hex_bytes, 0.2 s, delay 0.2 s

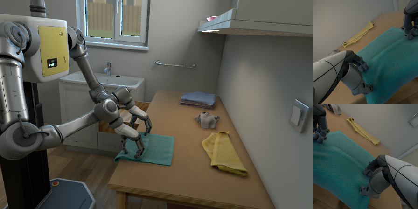R -75 540 853, 3 100 0, 99 -3 -13, 38, tips 15 26 133, 25 79 135, 6 81 135, -11 78 131. L -51 538 1055, 2 100 -1, -99 2 13, 49, tips 13 -17 134, 25 -83 135, 6 -83 136, -12 -84 132. Base. Camera 1363, 3 33 94, 100 -8 0

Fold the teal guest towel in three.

7FD8B27608008008007B27FF7ED8028008008008008008008008008007F47467648067E67FE7AE8027E8804800800800800800800800800800800800800
